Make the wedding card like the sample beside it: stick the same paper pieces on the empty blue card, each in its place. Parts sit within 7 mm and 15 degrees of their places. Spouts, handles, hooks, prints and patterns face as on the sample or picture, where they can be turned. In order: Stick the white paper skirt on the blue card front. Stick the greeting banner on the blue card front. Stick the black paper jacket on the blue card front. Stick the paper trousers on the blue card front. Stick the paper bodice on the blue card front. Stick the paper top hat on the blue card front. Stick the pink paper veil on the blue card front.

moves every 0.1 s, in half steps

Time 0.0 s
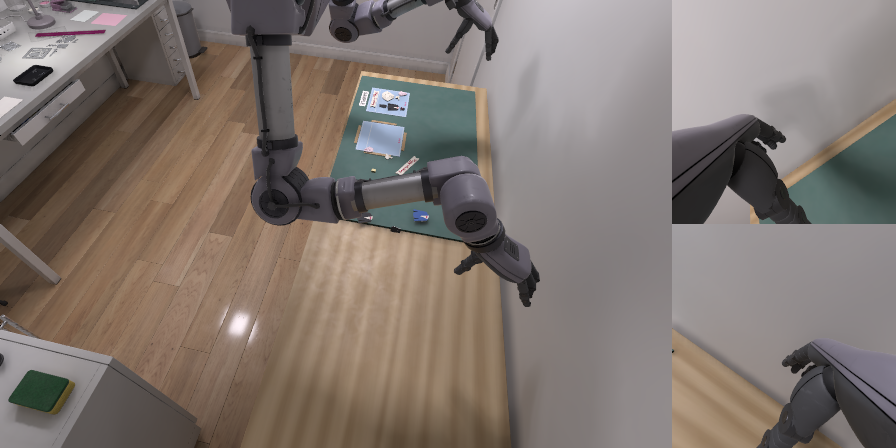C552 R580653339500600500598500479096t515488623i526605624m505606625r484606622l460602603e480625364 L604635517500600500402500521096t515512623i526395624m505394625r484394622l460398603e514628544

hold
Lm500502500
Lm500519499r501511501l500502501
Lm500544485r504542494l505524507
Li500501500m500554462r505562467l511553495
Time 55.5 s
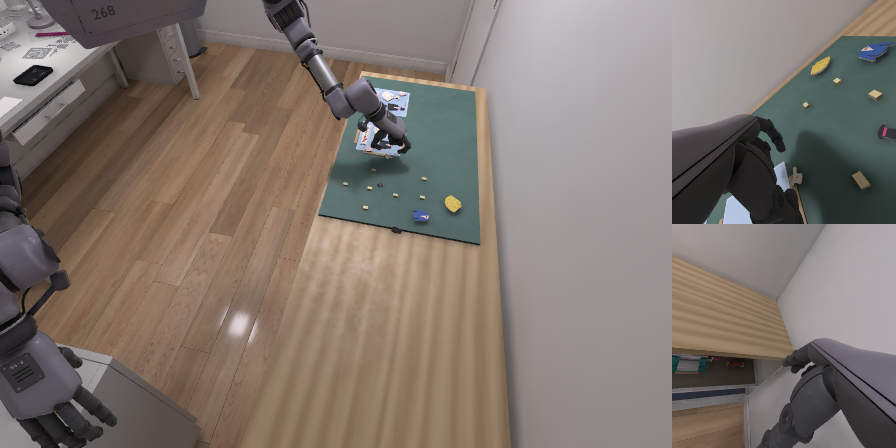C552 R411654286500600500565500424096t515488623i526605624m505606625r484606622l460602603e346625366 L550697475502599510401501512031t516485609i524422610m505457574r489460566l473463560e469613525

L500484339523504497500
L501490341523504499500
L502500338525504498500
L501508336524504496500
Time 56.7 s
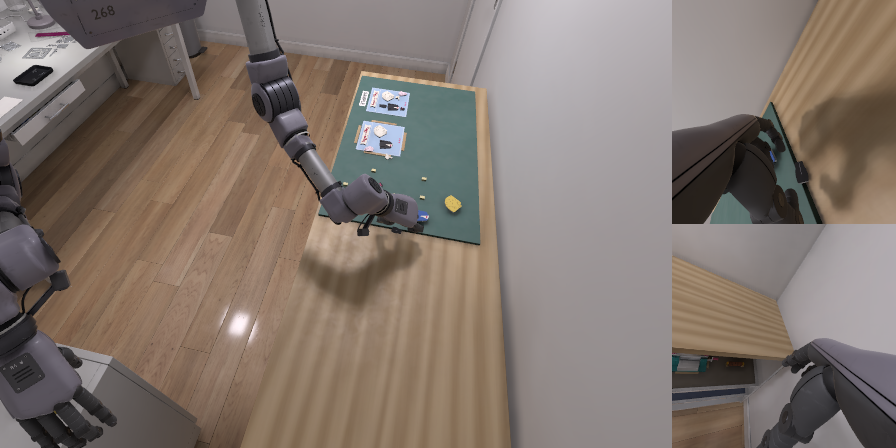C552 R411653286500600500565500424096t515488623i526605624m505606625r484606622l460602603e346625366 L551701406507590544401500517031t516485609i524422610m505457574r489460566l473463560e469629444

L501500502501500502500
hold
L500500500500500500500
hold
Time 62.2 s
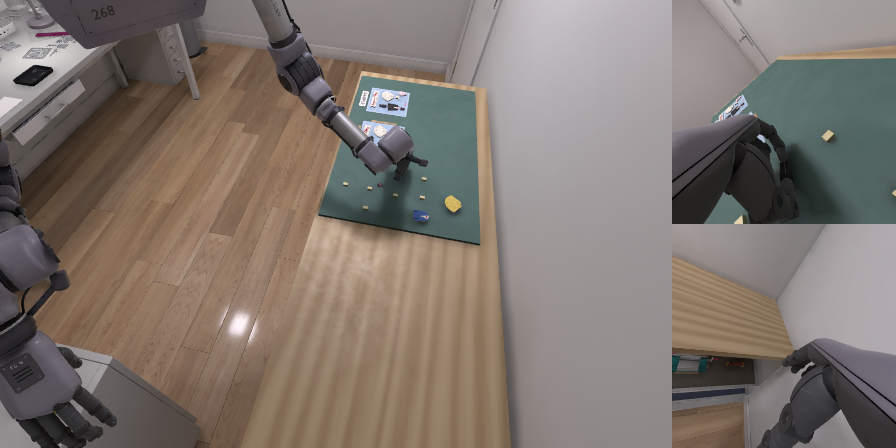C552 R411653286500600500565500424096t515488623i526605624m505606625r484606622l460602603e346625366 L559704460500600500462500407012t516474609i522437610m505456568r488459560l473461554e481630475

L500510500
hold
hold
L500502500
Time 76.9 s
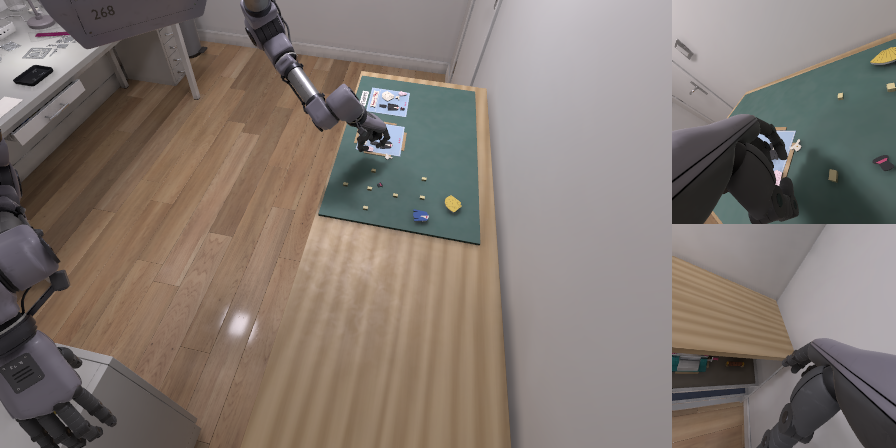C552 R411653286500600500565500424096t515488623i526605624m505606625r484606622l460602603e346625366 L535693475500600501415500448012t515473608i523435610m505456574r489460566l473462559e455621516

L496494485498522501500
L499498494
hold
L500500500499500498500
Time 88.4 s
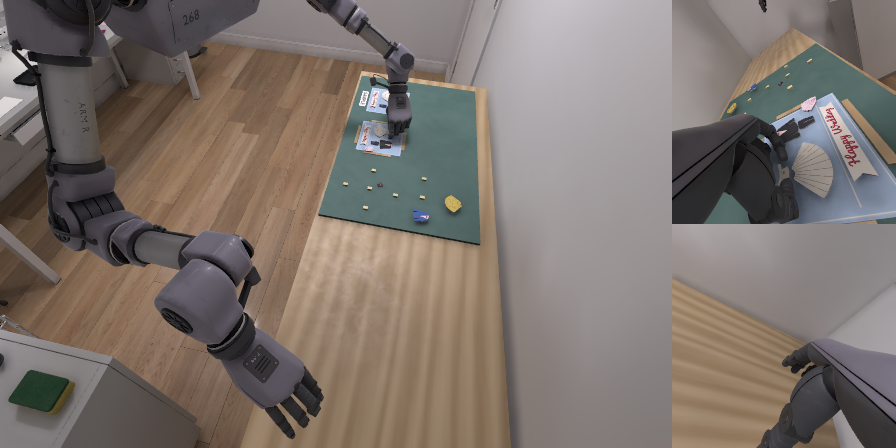C552 R485653291500600500584500446096t515488623i526605624m505606625r484606622l460602603e400625349 L556706510500600500493500600014t515475609i523435610m505457570r489460563l473463557e496605540

Lt500499500i500498500m500500504l500500503
Lr500500502
hold
L500498500t500499500
L500494500
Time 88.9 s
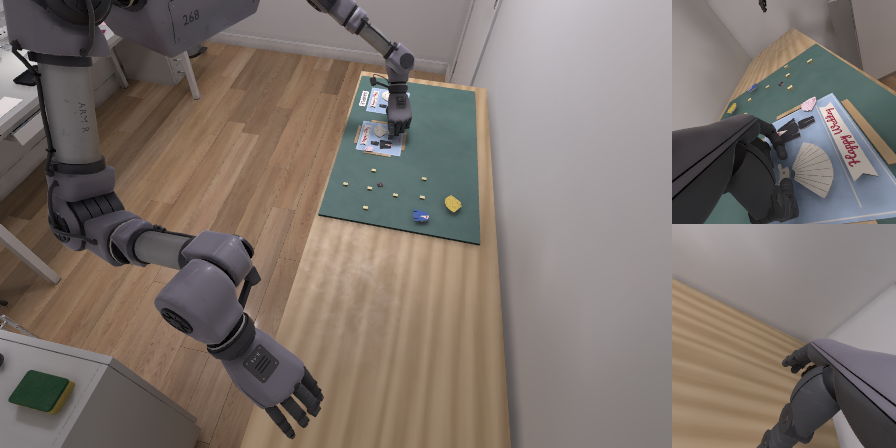C552 R485653291500600500584500446096t515488623i526605624m505606625r484606622l460602603e400625349 L556706510500600500493500600013t515473609i523434610m505457574r489460566l473463559e496605540

L500488500
L500482500
L498476494
L495474483500496500500m500500501
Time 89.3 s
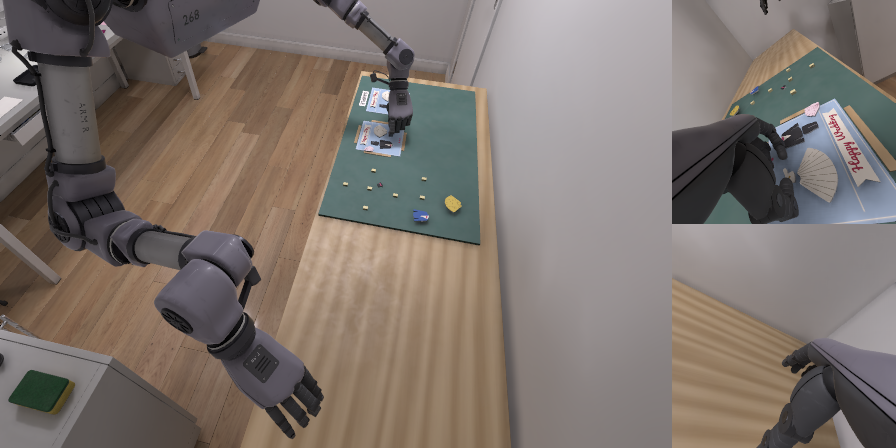C552 R485653291500600500584500446096t515488623i526605624m505606625r484606622l460602603e400625349 L556702509500600500493500600012t515473609i523434610m505457574r489460566l473463559e496602543

L490476456500486500500
L484480426500478500500
L475482396500470500500
L471484377498466501500
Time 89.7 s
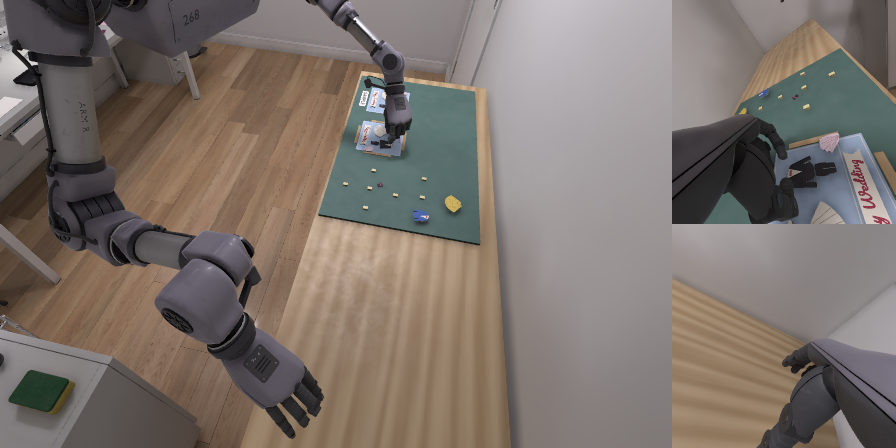C552 R485654291500600500584500446096t515488623i526605624m505606625r484606622l460602603e400625349 L551697493500600501476499597012t515473609i523434610m505457575r489460566l473463559e489602545

L471490367498462501500
L472498364499460498500
L472508364499460498500
L471516371500462500500
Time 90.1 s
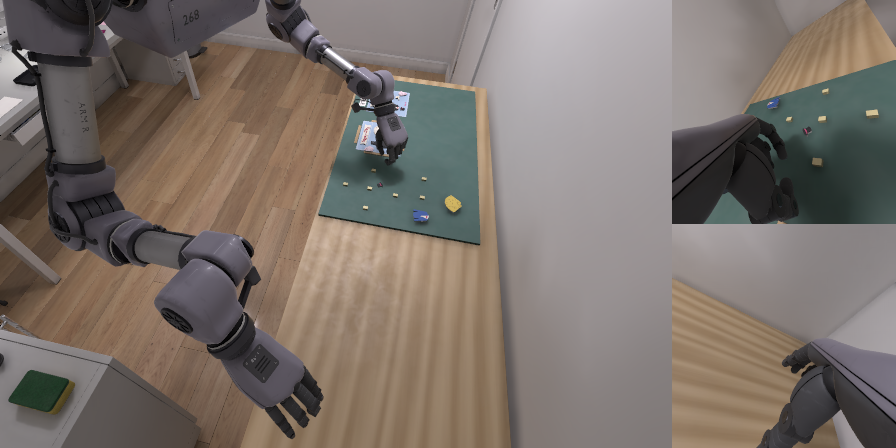C552 R485653291500600500584500446096t515488623i526605624m505606625r484606622l460602603e400625349 L545698465499600499450500587012t515473609i523434610m505457575r489460566l473463559e470620527

L475518387502466499500
L479518407502472499500
L487514440502482499500
L494508470
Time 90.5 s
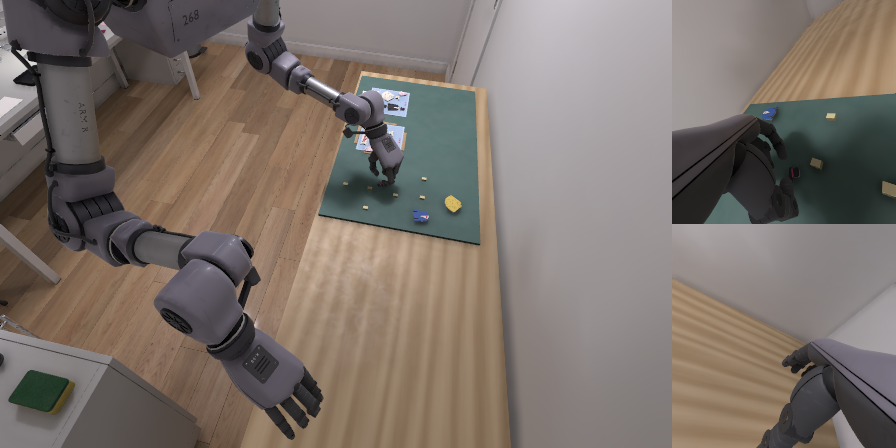C552 R485653290500600500584500446096t515488623i526605624m505606625r484606622l460602603e400625349 L542701448499600500436500577012t515473609i523434610m505457575r489460566l473463559e457630501

L498502490500498500500
hold
hold
hold
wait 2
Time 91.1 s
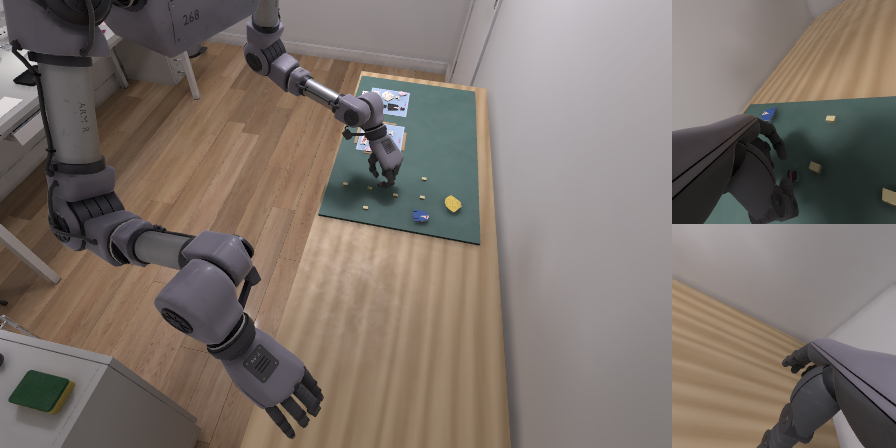C552 R485653291500600500584500446096t515488623i526605624m505606625r484606622l460602603e400625349 L541701448499600500436500577012t515473609i523434610m505457575r489460566l473463559e457631499

L501512502502498499500
L499522503
L498524501499498498500
L500518500
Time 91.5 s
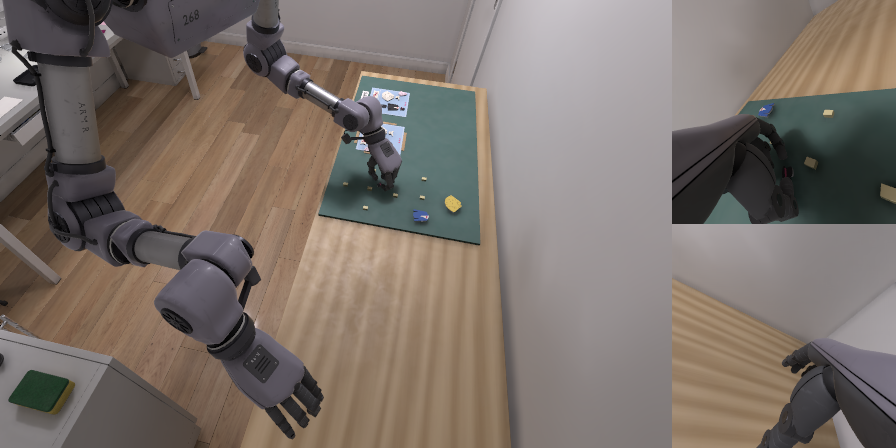C552 R485653291500600500584500446096t515488623i526605624m505606625r484606622l460602603e400625349 L541705448500600500435500576012t515473609i523434610m505457575r489460566l473463559e457631498

L500512500
L500508500
L500504500
hold
hold
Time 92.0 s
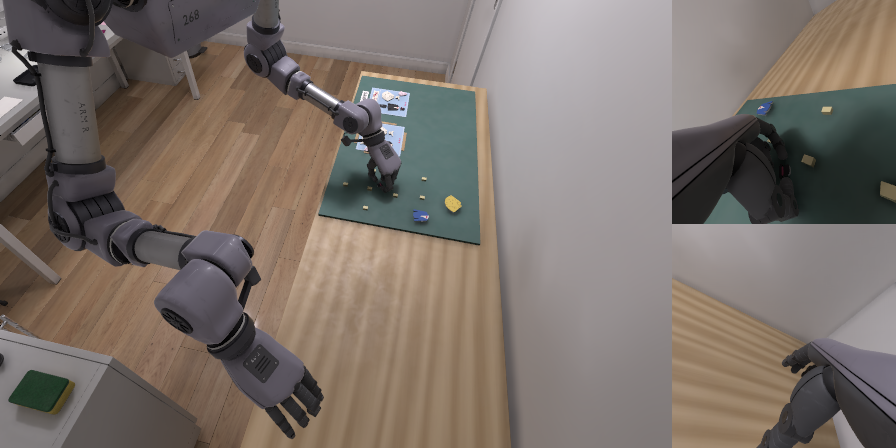C552 R485653291500600500584500446096t515488623i526605624m505606625r484606622l460602603e400625349 L541706448500600500435500576012t515473609i523434610m505457575r489460566l473463559e457631498

L500500500
Lt500499500i500502500
L500502500t500495500i499505500
hold
Li499505500
Lt500498500i499505500
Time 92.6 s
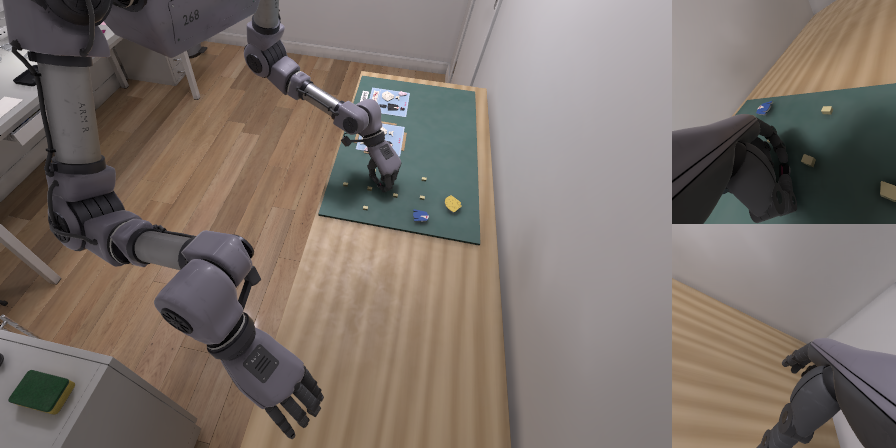C552 R485653291500600500584500446096t515488623i526605624m505606625r484606622l460602603e400625349 L541706448500600500435500576005t515468609i522440610m505457575r489460566l473463559e457631497

Lt500498500i499505500
Lt500497500i499505500
Lt500496500i499505500
Lt500501499i500501499
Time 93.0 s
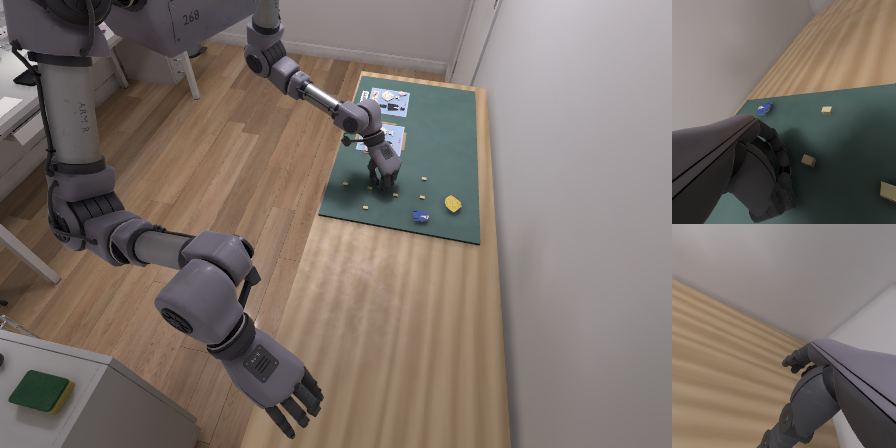C552 R485653291500600500584500446096t515488623i526605624m505606625r484606622l460602603e400625349 L541706448500600500435500576001t515467609i522445611m505457575r489460566l473463559e457631497

Lt501498498i500503498m500500499
Lt501496497i500504497m500500497r500500497l500500498
Lt501497499i500502499
Lm500500497r500500497l500500497
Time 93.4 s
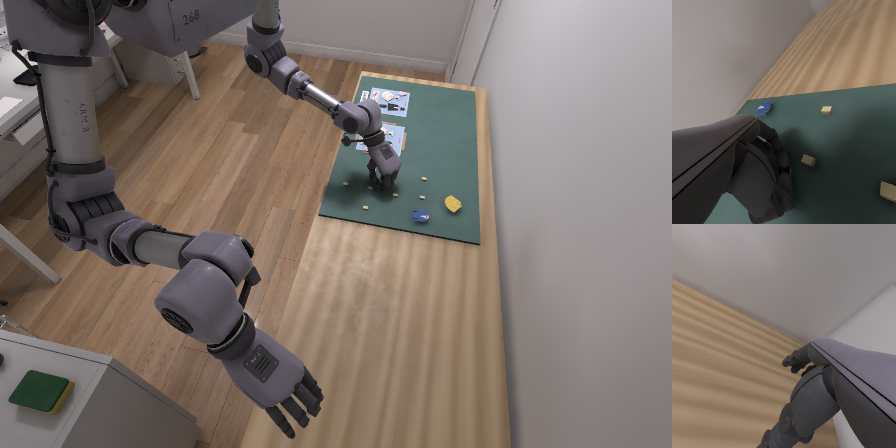C552 R485653291500600500584500446096t515488623i526605624m505606625r484606622l460602603e400625349 L541706448500600500435500576001t515467608i522445610m505457572r489460563l473463558e457631497

Lm500500497r500499498
Lm500500497r500499498l500499498
hold
hold
hold
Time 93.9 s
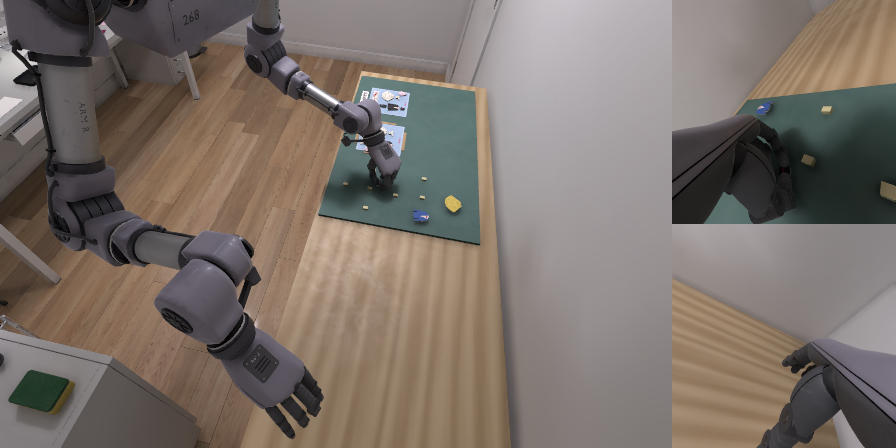C552 R485653291500600500584500446096t515488623i526605624m505606625r484606622l460602603e400625349 L541706448500600500435500576001t515467609i522445610m505457569r489459561l473462555e457631498

L500494500
L500486500
L502474504500496500500
L503470507500488500500
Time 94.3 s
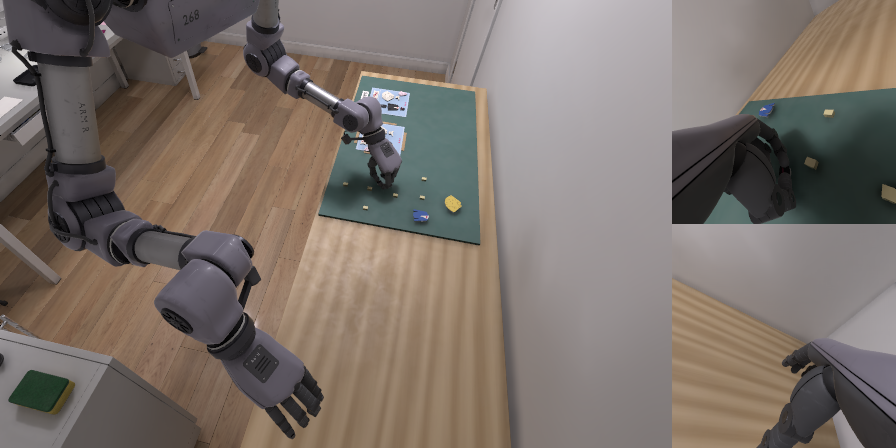C552 R485653291500600500584500446096t515488623i526605624m505606625r484606622l460602603e400625349 L541704448500600500434500575001t515467609i522445610m505457568r489459561l473462555e456631498

L506474519500470500500
L511486530500450500500
L517492545500428500500
L519492555500414500500
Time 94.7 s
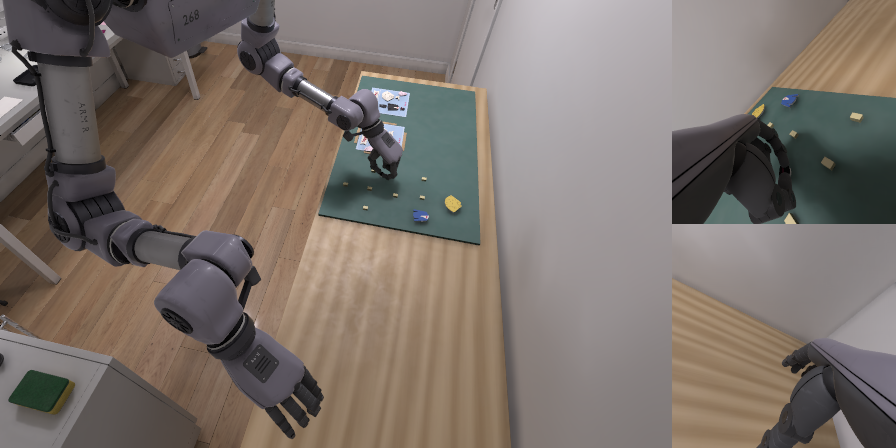C552 R485653291500600500584500446096t515488623i526605624m505606625r484606622l460602603e400625349 L543700453500600500418500557001t515467609i522445610m505457568r489459561l473462555e452630498

L521492559500406500500
L523494558502406499500t501495498i500504498m500499499r500500499l500500499
L525496557502404499500m500499498r500499498
L522498556502404499500m500499498r500499498l500499498
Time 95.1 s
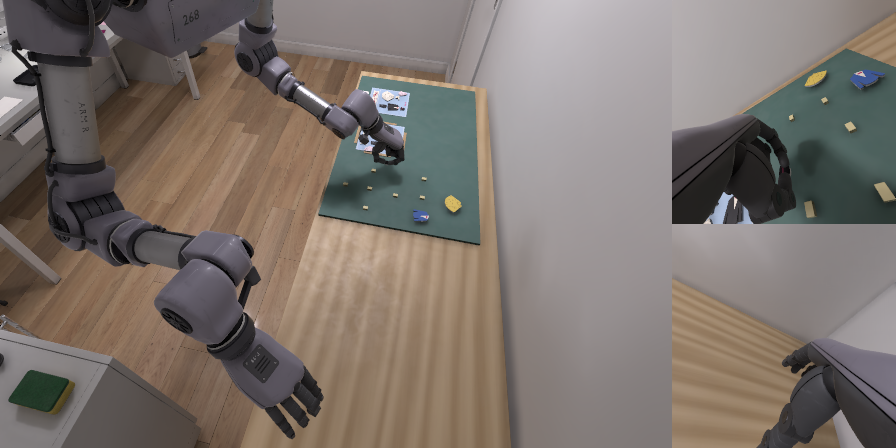C552 R485653291500600500584500446096t515488623i526605624m505606625r484606622l460602603e400625349 L548698466499600499401499488001t515467609i522445610m505456567r488459560l473462554e452630496

L523500558502404499500m500500498r500499498
L523504560502404499500m500500498
L523506560502404499500r500500499
L523510560503404501500
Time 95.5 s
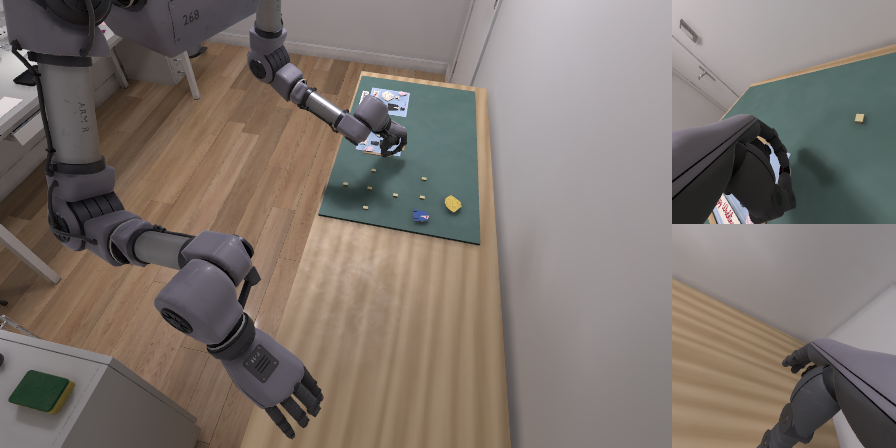C552 R485653291500600500584500446096t515488623i526605624m505606625r484606622l460602603e400625349 L553699478501600499431500428001t515467609i522445610m505456565r488458558l472461553e461633492

L523510558503406501500
L523512558501406502500
L520512550501418502500
L516510541501434502500
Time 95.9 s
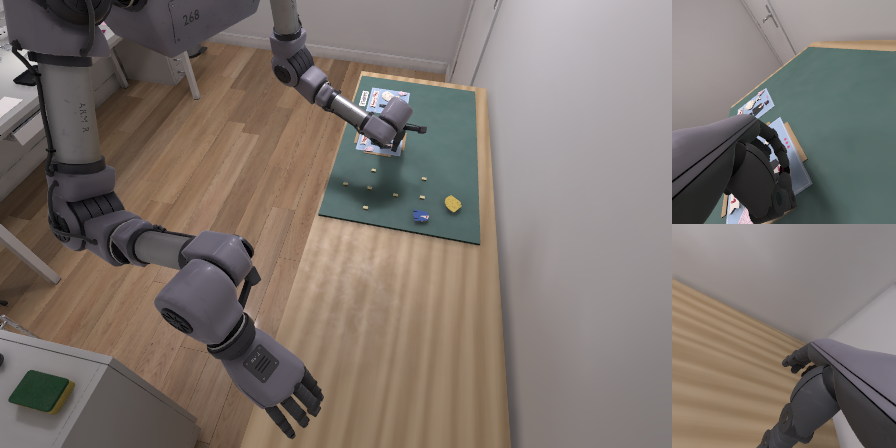C552 R485653291500600500584500446096t515488623i526605624m505606625r484606622l460602603e400625349 L557701488501600499480500402001t515467609i522445610m505456565r488458558l472461553e478634491

L509506527501456502500
L504502514501478502500
L500502504501492502500t500496499i500503499
L501502502m500500501r500500501l500500501
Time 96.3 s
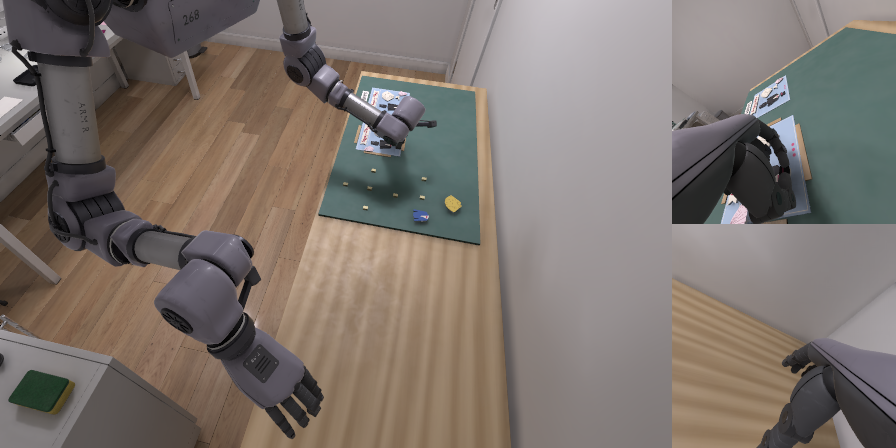C552 R485653291500600500584500446096t515488623i526605624m505606625r484606622l460602603e400625349 L558702493500600500507500400001t515467609i522445610m505456565r488458558l472461553e484633491

Lm500500502r500501502
hold
Lm500500502l500501501
L498508501500498500500
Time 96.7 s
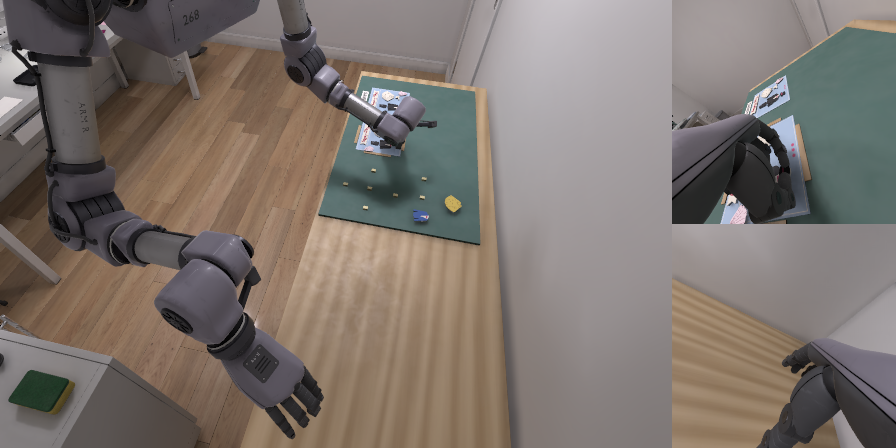C552 R485653291500600500584500446096t515488623i526605624m505606625r484606622l460602603e400625349 L559702493500600500507500400001t515466609i522445610m505456567r488459560l473461554e485633491

L498516501
L498518501
L500514500
L500512500
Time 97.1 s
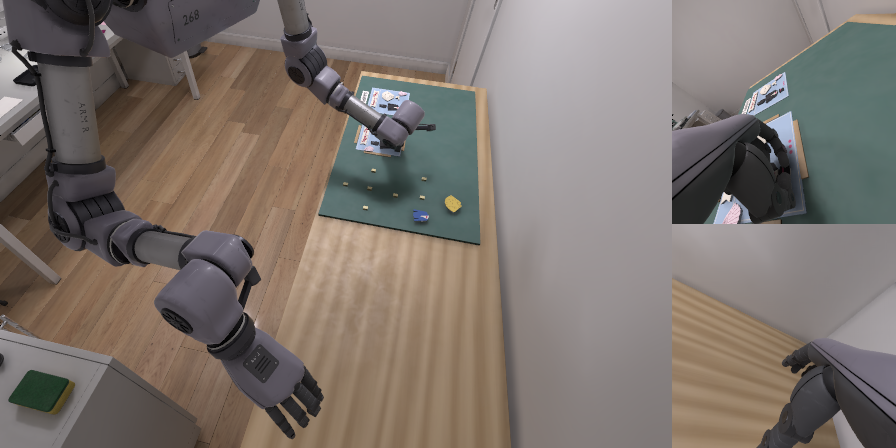C552 R485653291500600500584500446096t515488623i526605624m505606625r484606622l460602603e400625349 L558706493500600500508500400001t515466609i522445610m505456568r488459560l473462554e485633490

L499512498
L497510499
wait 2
Li500504499
Li500504498m500500499
Lt502495498r500499499l500499499
Li500505498m500500498
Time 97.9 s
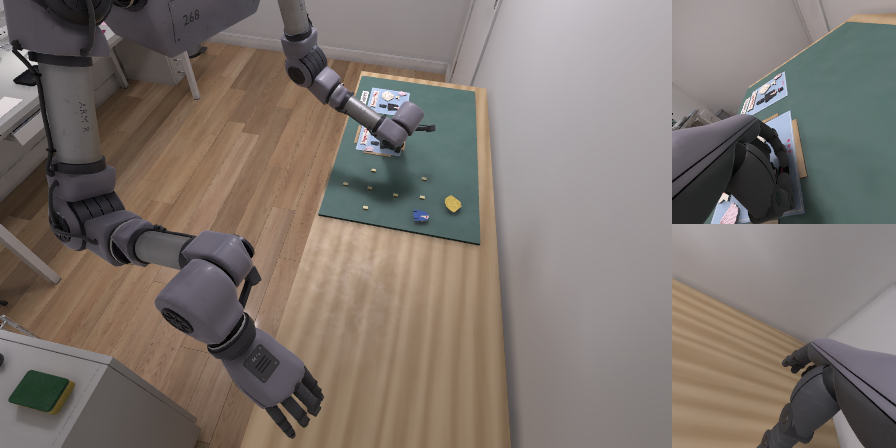C552 R485654291500600500584500446096t515488623i526605624m505606625r484606622l460602603e400625349 L558706493501600500508500400001t515467608i522445609m505456566r488458559l472461553e485633490

Lm500500498r500499498l500499498
hold
L497506499m500500499
L497504499
L500500500500500500500
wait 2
Li500504498
hold
Lt501496499i500503499
Lt500499500i500501500
Lt500501500i500499500
hold
Lt500502500
Lt500502500i500498500
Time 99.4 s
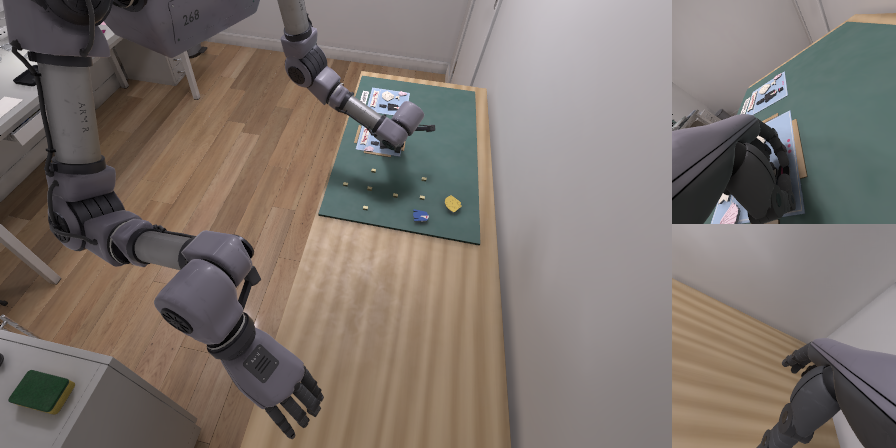C552 R485653291500600500584500446096t515488623i526605624m505606625r484606622l460602603e400625349 L558706493501600500508500400003t514468609i522445609m505456565r488458557l472460552e485633490

Lt500504500i500496500
Lt501506500i501491500m500501503r500501502l500501502
Lt500508501i501489500m500501506r500501505l500501504
Lt501509500i501489500m500500506r500501505l500501505
